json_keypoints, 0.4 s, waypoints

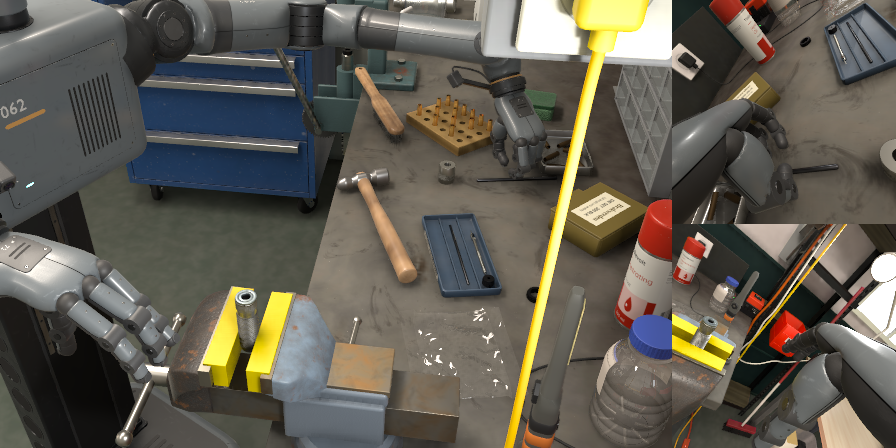R 498 -234 245, 32 10 -94, 91 26 34, 96, tips 17 -13 122, 29 106 123, 6 107 125, -18 107 121. L 557 583 28, 0 -1 -100, -89 46 0, 8, tips 17 -29 107, 25 -64 109, 6 -44 75, -13 -40 67. Camera 936 -483 728, -47 65 -60, 81 58 0
{"right": {"points": [459.4, -246.2, 357.5, 445.6, -249.2, 225.0, 550.6, -219.1, 264.1], "thumb": [16.9, -12.7, 121.9], "index": [29.1, 106.0, 123.5], "middle": [5.6, 107.0, 124.6], "ring": [-18.0, 106.8, 121.1]}, "left": {"points": [557.4, 584.6, 147.5, 544.6, 589.4, 27.5, 569.6, 576.3, 27.6], "thumb": [17.4, -29.1, 107.3], "index": [25.5, -63.9, 109.0], "middle": [5.6, -43.8, 75.1], "ring": [-13.1, -40.3, 67.0]}}

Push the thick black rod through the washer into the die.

{"right": {"points": [459.3, -247.0, 358.3, 445.4, -249.9, 225.7, 550.4, -219.9, 264.9]}, "left": {"points": [556.9, 588.5, 145.5, 544.3, 593.5, 25.5, 568.8, 580.8, 25.6], "thumb": [17.4, -29.0, 107.3], "index": [25.4, -64.1, 108.5], "middle": [5.6, -43.8, 75.6], "ring": [-13.1, -40.3, 67.6]}}
